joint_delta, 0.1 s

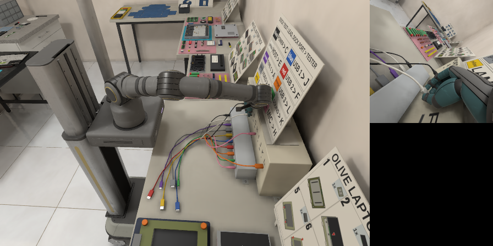R joints 34 67 54 63 -7 65 -97, 573 62 138, 9 8 -99, -8 99 7, 6, tips 13 31 104, 19 50 105, 4 49 104. Torso joints 585. Base. Camera 390 -709 776, -10 74 -67, 100 8 -5

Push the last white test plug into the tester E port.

R490506495484498500504494t496524488i498485494m500487493 B500500500
